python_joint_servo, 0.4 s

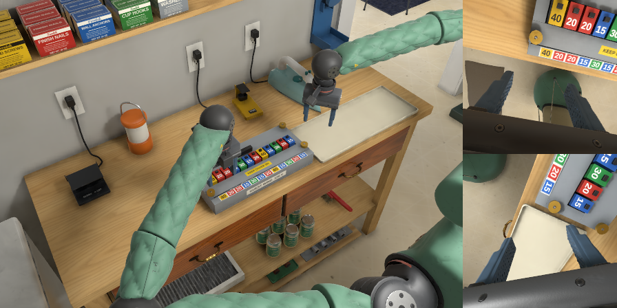R joints 129 35 -108 116 -59 82 127, 619 -55 183, 0 0 -100, 81 59 0, 70. L joints 122 65 -99 121 -69 99 -125, 605 331 177, 1 -1 -100, -2 -100 0, 70. Torso joints 511. Base. Camera -67 719 1066, 59 -37 -72, -56 -83 -3
right.servo_j([2.254, 0.614, -1.891, 2.022, -1.035, 1.430, 2.225])
right.gripper.move(0.070)
left.servo_j([2.123, 1.138, -1.733, 2.110, -1.208, 1.734, -2.181])
left.gripper.move(0.070)
torso.move(0.511)
base.move(0.000, 0.000, 0.000)

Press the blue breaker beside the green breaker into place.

right.servo_j([2.252, 0.615, -1.892, 2.021, -1.036, 1.431, 2.223])
left.servo_j([2.146, 1.173, -1.747, 2.115, -1.204, 1.758, -2.207])
